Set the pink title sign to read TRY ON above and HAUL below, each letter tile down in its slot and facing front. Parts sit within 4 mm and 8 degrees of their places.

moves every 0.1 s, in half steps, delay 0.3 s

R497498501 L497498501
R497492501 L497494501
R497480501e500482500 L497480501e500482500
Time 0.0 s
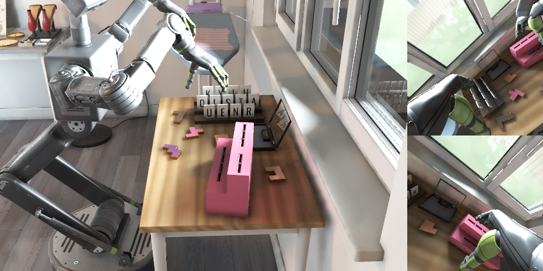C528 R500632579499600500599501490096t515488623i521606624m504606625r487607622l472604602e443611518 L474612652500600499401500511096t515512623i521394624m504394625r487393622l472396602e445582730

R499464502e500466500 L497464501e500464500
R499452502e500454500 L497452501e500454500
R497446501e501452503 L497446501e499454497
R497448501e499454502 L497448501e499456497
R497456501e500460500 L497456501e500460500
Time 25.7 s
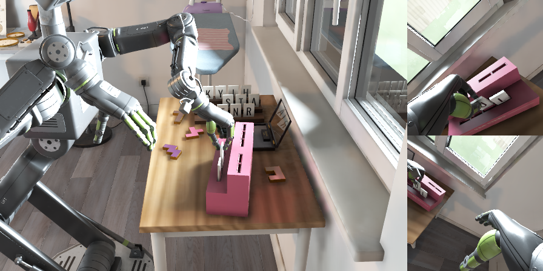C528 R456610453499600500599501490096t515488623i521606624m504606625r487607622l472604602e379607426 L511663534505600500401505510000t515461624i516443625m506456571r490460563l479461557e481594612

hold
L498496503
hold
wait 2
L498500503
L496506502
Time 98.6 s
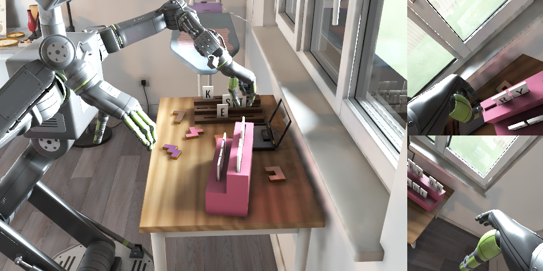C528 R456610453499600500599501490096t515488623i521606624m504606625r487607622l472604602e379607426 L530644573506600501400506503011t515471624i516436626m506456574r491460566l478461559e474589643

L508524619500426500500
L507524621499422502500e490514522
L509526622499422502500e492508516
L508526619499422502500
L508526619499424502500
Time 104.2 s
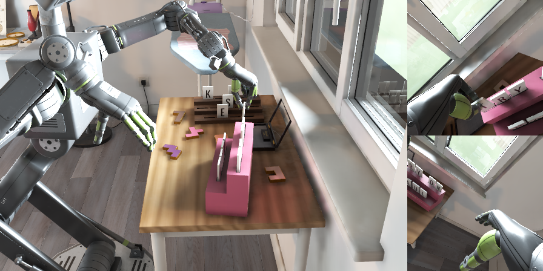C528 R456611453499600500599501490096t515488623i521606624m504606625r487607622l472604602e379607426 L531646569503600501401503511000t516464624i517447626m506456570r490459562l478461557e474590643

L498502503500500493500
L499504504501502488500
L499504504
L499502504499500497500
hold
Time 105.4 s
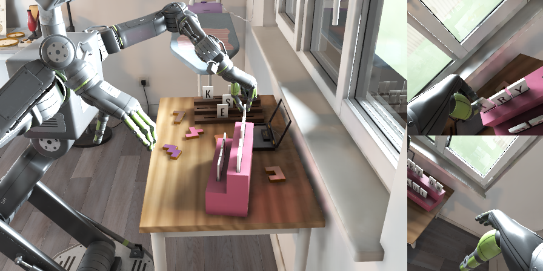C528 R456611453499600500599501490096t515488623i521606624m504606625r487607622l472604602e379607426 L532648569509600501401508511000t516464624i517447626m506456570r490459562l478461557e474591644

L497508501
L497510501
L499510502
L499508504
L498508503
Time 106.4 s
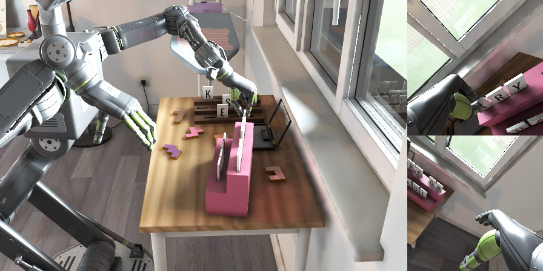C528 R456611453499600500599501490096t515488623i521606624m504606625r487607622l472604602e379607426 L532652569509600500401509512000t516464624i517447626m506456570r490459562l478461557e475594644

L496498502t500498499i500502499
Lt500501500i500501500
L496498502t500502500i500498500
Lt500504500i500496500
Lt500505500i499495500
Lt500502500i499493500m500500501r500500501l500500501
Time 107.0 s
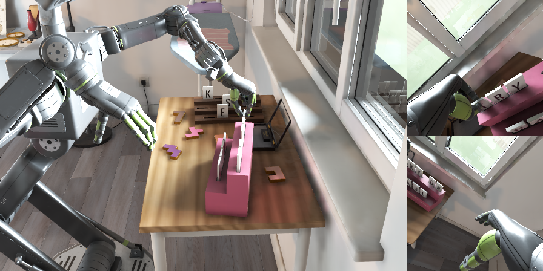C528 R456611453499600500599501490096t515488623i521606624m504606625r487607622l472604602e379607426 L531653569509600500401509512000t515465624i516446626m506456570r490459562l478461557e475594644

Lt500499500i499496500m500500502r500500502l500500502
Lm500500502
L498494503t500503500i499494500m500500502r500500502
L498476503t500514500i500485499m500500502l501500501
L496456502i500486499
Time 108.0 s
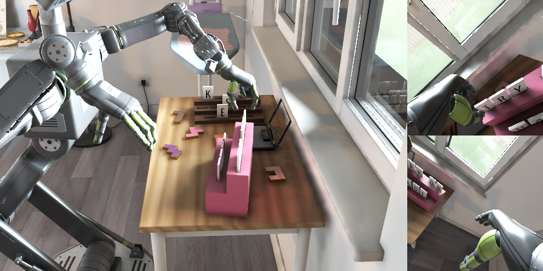C528 R456611453499600500599501490096t515488623i521606624m504606625r487607622l472604602e379607426 L530644569509600500401509512025t515481624i515425625m506456574r490459565l479461559e473590645

L402510494e496486499
L423508496
L448508498
L472504498
L490500500
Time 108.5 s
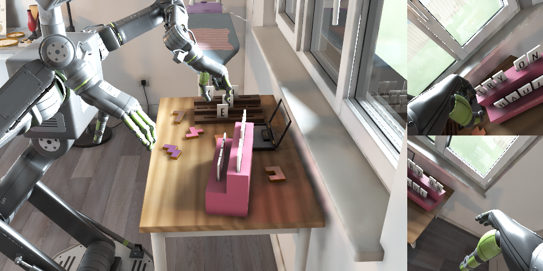C528 R456610453499600500599501490096t515488623i521606624m504606625r487607622l472604602e379607426 L507638567510600500401510512027t515482624i515424625m506456574r490460566l479461559e470583647

hold
hold
hold
hold
hold
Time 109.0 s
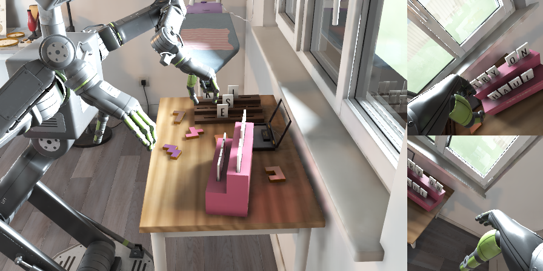C528 R456611453499600500599501490096t515488623i521606624m504606625r487607622l472604602e379607426 L499639566509600500401509512027t515482624i515424625m506456574r490460566l479461559e470583646

hold
hold
hold
hold
hold
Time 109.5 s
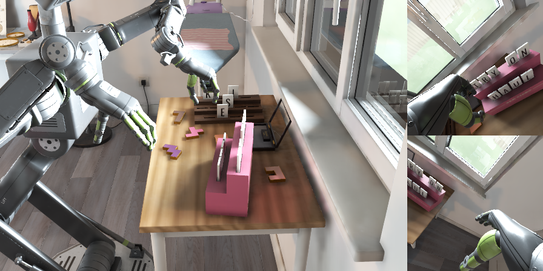C528 R456611453499600500599501490096t515488623i521606624m504606625r487607622l472604602e379607426 L499639566509600500401509512027t515482624i515424625m506456574r490460566l479461559e470583646

done
